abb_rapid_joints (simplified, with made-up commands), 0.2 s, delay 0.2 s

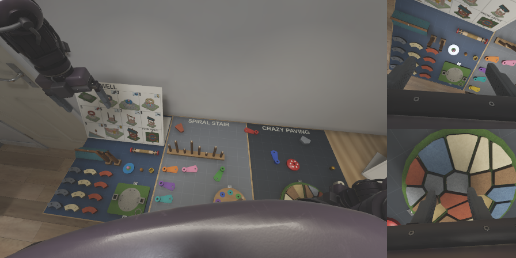R joints 76 125 -122 116 -47 -10 21, 128 -508 55, 0 0 -100, -81 58 0, 48. L joints 136 43 -133 98 -78 31 136, 496 279 346, 0 0 -100, 0 -100 0, 110. Torso joints 806. Base. Head -8 56. Camera 122 -10 703, 55 -8 -83, -14 -99 0
T_ROB_R: MoveAbsJ [76.2,124.5,-121.5,116.2,-47.3,-10.1,20.9], v10, fine, tool0;
T_ROB_R: g_MoveTo 48.2;
T_ROB_L: MoveAbsJ [136.2,42.9,-132.7,97.9,-78.0,30.6,135.7], v10, fine, tool0;
T_ROB_L: g_MoveTo 110.0;
Set_torso [805.7];
Set_base [0.0,0.0,0.0];
Set_head [-8.0,55.9];

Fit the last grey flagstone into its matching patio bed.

T_ROB_R: MoveAbsJ [82.4,111.7,-118.4,104.8,-54.6,-6.2,30.0], v300, fine, tool0;
T_ROB_R: g_MoveTo 52.5;
T_ROB_L: MoveAbsJ [136.2,43.0,-132.7,98.0,-78.0,30.5,135.7], v20, fine, tool0;
Set_base [-0.1,0.3,0.0];
Set_head [-8.0,56.0];
